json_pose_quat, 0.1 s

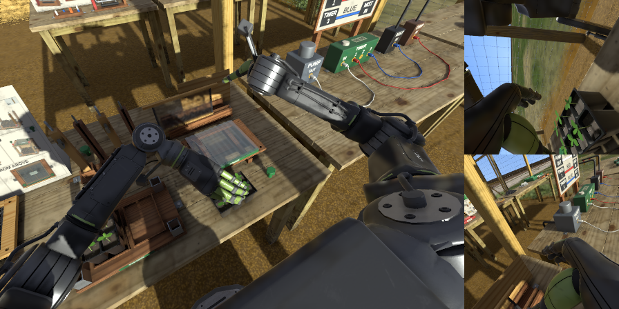R 590 -363 267, 79 22 -58, 27 -96 0, 96, tips 15 -11 123, 21 104 125, 4 104 125, -13 105 122, -28 103 103. L 354 -177 119, -2 -71 -71, 100 5 -7, 96, tips 15 12 123, 21 -106 124, 4 -106 125, -13 -107 122, -28 -104 102. Base. Head -31 51. Camera 89 -42 605, 55 -32 -77, -51 -86 0
{"right": {"position": [0.590, -0.363, 0.267], "rotation": [0.061, -0.880, -0.120, -0.456], "gripper": 0.096, "thumb": [0.015, -0.011, 0.123], "index": [0.021, 0.104, 0.125], "middle": [0.004, 0.104, 0.125], "ring": [-0.013, 0.105, 0.122], "little": [-0.028, 0.103, 0.103]}, "left": {"position": [0.354, -0.177, 0.119], "rotation": [0.253, 0.628, 0.678, -0.285], "gripper": 0.096, "thumb": [0.015, 0.012, 0.123], "index": [0.021, -0.106, 0.124], "middle": [0.004, -0.106, 0.125], "ring": [-0.013, -0.107, 0.122], "little": [-0.028, -0.104, 0.102]}, "base": [0.000, 0.000, 0.000], "head": [-0.533, 0.883]}

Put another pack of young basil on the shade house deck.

{"right": {"position": [0.591, -0.363, 0.267], "ring": [-0.013, 0.104, 0.121]}, "left": {"position": [0.358, -0.191, 0.092], "rotation": [0.255, 0.623, 0.681, -0.288]}, "head": [-0.531, 0.882]}
